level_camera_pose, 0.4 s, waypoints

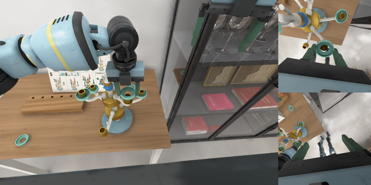R 209 165 317, 1 100 0, 97 -1 -25, 110. L -41 347 304, 0 100 -1, 100 0 2, 57. Base. Camera 667, 0 75 66, 100 0 0
R552541329501600500597499475110 L490587326500600499600500502057 B500500500

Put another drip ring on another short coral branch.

L489587326500600499600500503051
